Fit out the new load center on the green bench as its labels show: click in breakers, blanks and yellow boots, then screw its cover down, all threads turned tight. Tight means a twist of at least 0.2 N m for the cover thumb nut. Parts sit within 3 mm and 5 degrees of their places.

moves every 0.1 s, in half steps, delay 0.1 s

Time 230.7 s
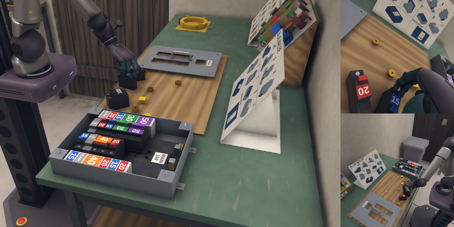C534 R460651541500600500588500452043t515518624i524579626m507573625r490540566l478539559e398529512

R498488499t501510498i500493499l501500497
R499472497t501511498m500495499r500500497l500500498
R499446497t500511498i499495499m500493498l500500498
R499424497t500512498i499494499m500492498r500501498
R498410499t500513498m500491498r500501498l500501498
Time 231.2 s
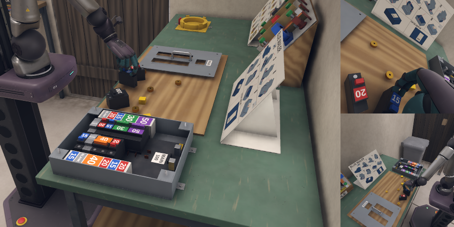C534 R460646540499600500588500452038t515521624i523574625m506573625r490540562l479540556e392528515

R497406501t501514497i500493499
R499418502t501516497i500493499m500491497
R499434502t501518496i500492499m499490497r500501499
R500460500
Rt501520496i499492499m500489497r500501498l500500499
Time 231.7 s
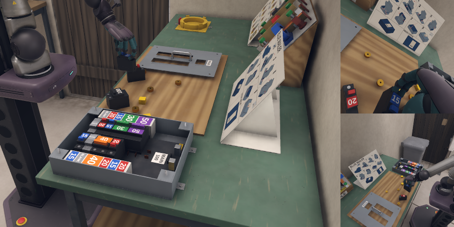C534 R460629541500600500588500452037t515521624i524573625m506572625r490542560l478541554e366526530

Rt501521495i499491498
R499498497t501522494m500488496l500500499
hold
Rt501524494i499489498m499487496r500500499l501501499
R503494493500496500500t502525493m499486495
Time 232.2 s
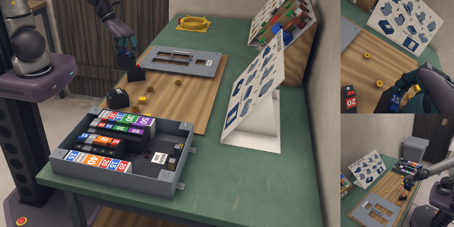C534 R460627541500600500588500452037t515521624i524573625m507573625r490542558l478541553e364527532

R514484484500490500500
R532480466500478500500t502527492i498488497m499485495r499501499l500500499
R554480443500464500500
R566486424501454498500
R569492412501454498500
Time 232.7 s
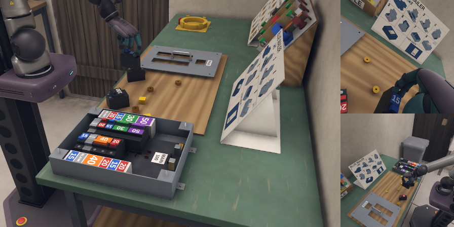C534 R467625535499600500594501465036t515521624i523572625m506572625r490543557l478541552e365526531

R567494407501456498500
R563496407498458499500
R556496407498460499500
R549496408497460497500
R545496406499460497500e554508436
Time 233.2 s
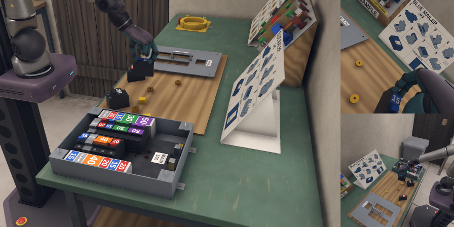C534 R480624516499600500600501496036t515521624i523573625m506572625r489543557l478541552e377526522

R545496389499454497500
R544496369501446498500
R535496351501438498500
R523496344502434496500
R506498341500434496500
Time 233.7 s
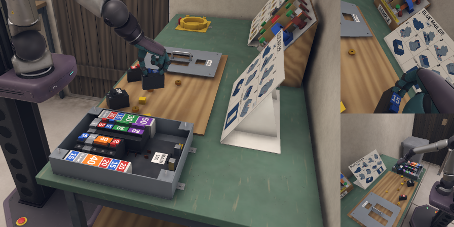C534 R490624489499600500594501533036t515521624i523573625m506572625r489543557l478541552e389529503

R491500341499434497500
R472506339499436497500
R458510337500436500500
R443514337500436500500
R431518343500436500500
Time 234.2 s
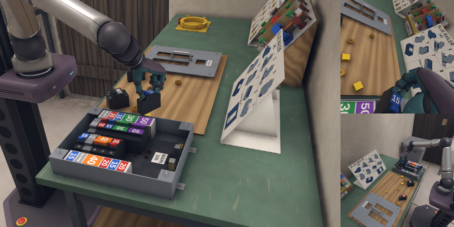C534 R486624455501600500568499573036t515521624i523573625m506572625r489543557l478541552e396543476

R428518359500438500500
R430516382500442500500
R444510414499452502500
R459506445499466502500
R479500473499480502500
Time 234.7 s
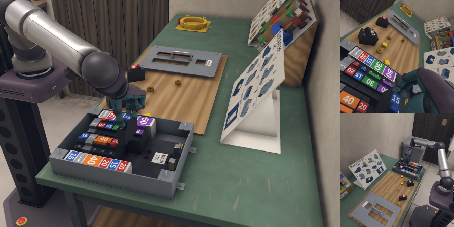C534 R472628428501600501533498594036t515521624i523572625m506572625r489543557l478541552e400562458

R491498492
hold
hold
Rt501527492m500484494r500500499l500501499
hold
R500498504
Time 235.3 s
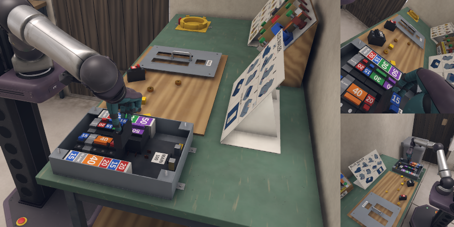C534 R470628426501600501527499596036t515521624i523572625m506572625r489543557l478542551e402565456

R499496508
hold
hold
hold
hold
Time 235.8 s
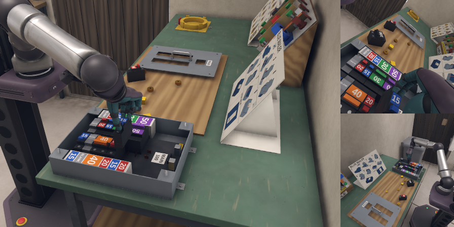C534 R470628426501600501527499596036t514521624i523572625m506572625r490543556l478542551e402565456

R497514501503500497500
R495532498506502496500
R493552495509502495500
R493560495509502495500
R494562499508500497500
R493558501508500497500
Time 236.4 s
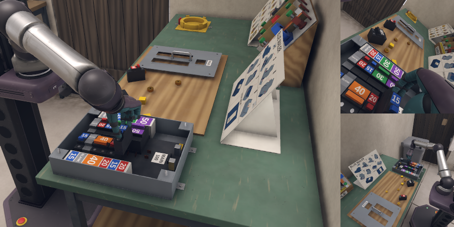C534 R470636426503600505528494596036t514521624i523572625m506572625r490543556l478542551e401568454

R494538504
R497518503
hold
hold
hold
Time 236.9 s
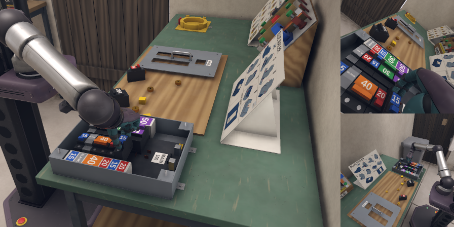C534 R469644426504600509528490596036t514521624i523572625m506572625r490543556l478542551e401572451

R498500504
R498504504499498502500
R497508503
R497512503
R497510501
R497506497
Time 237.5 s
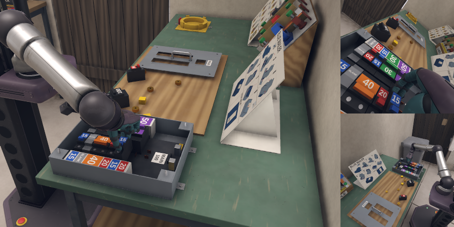C534 R469646426503600509527491596036t514521624i523572625m506572625r490543556l478542551e401573451

R497502497497500501500
R497504501493500501500
R499504506488500501500
R500506511486500503500
R500508511488500503500
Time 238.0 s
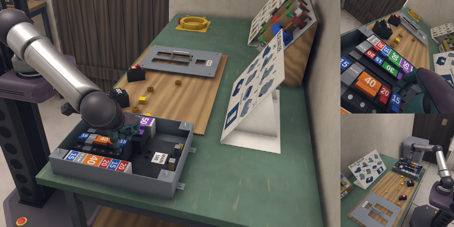C534 R469647426503600505527495596036t514521624i523572625m506572625r490543556l478542551e401572451

R500512509
R499512506
R500512504497500501500
R498512504
R499518502
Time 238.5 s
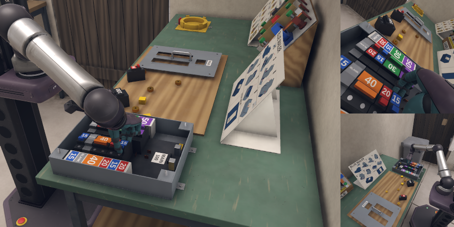C534 R469649427501600500527500596036t514521624i523572625m506572625r490543556l478542551e401570453

R497522501
R497526501
R497530501t503528492i499488498m499486496
R498534499
R498540499
